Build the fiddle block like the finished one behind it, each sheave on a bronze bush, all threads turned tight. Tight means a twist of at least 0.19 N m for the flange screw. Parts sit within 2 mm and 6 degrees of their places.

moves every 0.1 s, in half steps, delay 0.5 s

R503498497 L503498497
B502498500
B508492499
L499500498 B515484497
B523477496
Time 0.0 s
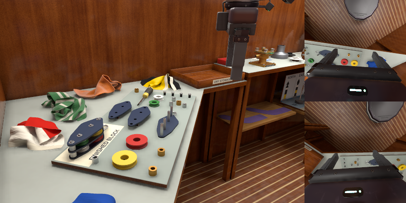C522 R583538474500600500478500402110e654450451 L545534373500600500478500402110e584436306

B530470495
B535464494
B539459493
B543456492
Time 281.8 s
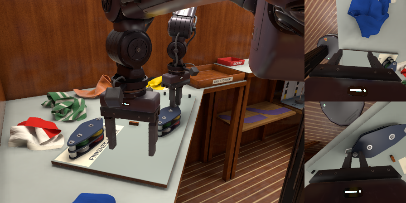C522 R523589456500600500426500433021e548470506 L489572354500600500404500528080e534489297

hold
R501500502500548500500
R501500502500598500500
R503500500500616500500
R503500500500618500500
R503500500500616500500
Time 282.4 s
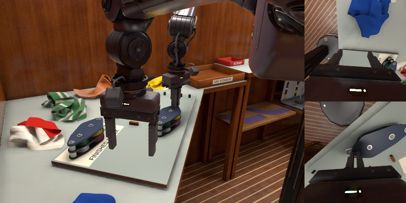C522 R523589456500600500426500433007e548470507 L489572354500600500404500528080e534489297

R504500502500616500500e503524516
R504500502500618500500
R504500502500618500500
R503500500500616500500
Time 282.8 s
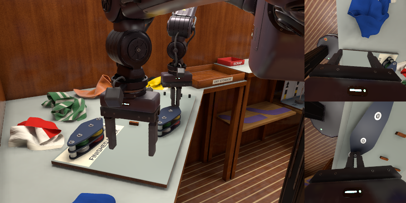C522 R523589456500600500400500508007e548477511 L489572354500600500404500528080e534489297

R503498500500616500500e501522507
R503498500500618500500
R503498500500618500500
R503498500500616500500e501522504
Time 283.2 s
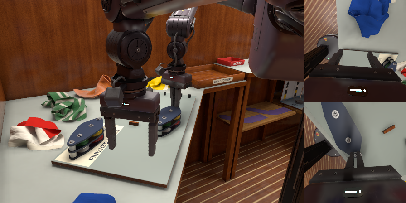C522 R523589456500600500444500583007e549483515 L489572354500600500404500528080e534489297

R503498500501616502500
R502498499501616502500
R502498499500618500500e500518503
R501498502500618500500e499500498
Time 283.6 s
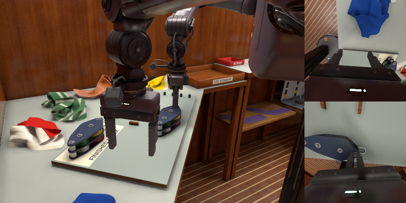C522 R523589456500600500541500591007e550488517 L489572354500600500404500528080e534489297

R501498502498616501500e501494502
R501498502498616501500
R501498502500618500500e499502498
R501498502500618500500e499496498
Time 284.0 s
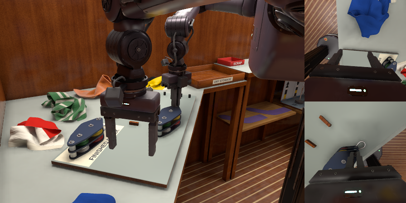C522 R523589456500600500593500536007e550492518 L489572354500600500404500528080e534489297

R501498502500616500500
R501498502500618500500e499498498
R503498500500610500515e497490497
R503498500500568500500
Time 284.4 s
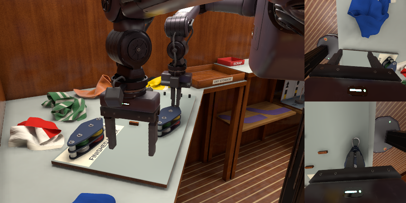C522 R523589456500600500580500440007e551492518 L489572354500600500404500528080e534489297

hold
hold
hold
hold
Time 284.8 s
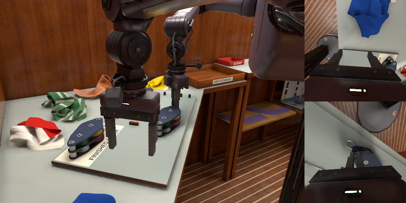C522 R523589456500600500517500401007e550492518 L489572354500600500404500528080e534489297

hold
hold
R501474507498486501500
R499450514498468501538e515456509
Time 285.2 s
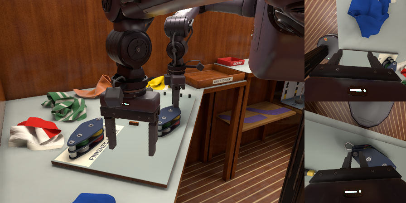C522 R523589456500600500507500400022e551493518 L489572354500600500404500528080e534489297

R496454527500440500500e518450509
R492472540500414500500e522464511
R486482553500400500500e528474519
R484482559500398500500e530478522
R484484562500396500500e529476517
R484486559501396502500e527476514
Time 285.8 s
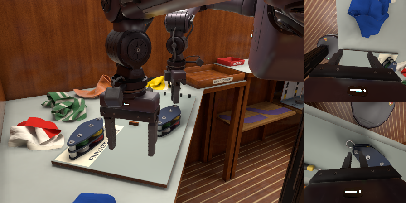C522 R522582458500600500525500403023e554485520 L489572354500600500404500528080e534489297

R484488559504396505500e524480511
R482490561508396507500e523480510
R481492562512396508500e522482508
R479494560514398511500
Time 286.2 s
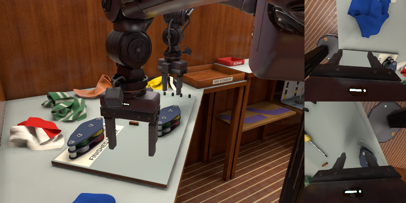C522 R519578470500600499584499446060e561479525 L489572354500600500404500528080e534489297

R479498560514398514500e535510523
R481498559515398516500
R481500559515398516500
R480500558515398516500
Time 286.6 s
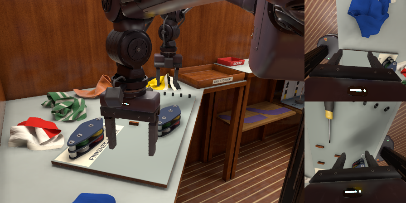C522 R514576483496600503597503522060e567475528 L489572354500600500404500528080e534489297

R478500552506406523500e575518532
R477502547494414531500
R478502549486418537500
R479502550482418541500
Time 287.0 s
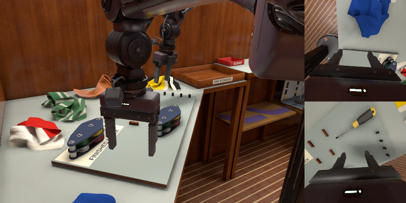C522 R509575496482598506553505585060e577476534 L489572354500600500404500528080e534489297

R481502549480414542500e539550513
R481502549480410542500e492552506
R484512547477418539500e449544500
R486522540474432534500e416536491
